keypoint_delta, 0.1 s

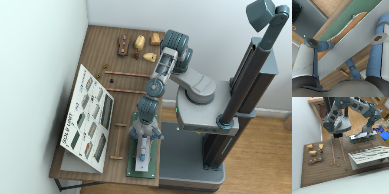R 78 1285 691, 0 100 0, -100 0 7, 49, tips 0 -35 157, 114 0 147, 0 34 158, -114 0 147. Base. Camera 1357, 5 81 58, 100 -7 0

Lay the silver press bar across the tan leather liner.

R500504500485500501515500499t500525490i495500504m500463479r505500504 B500500500
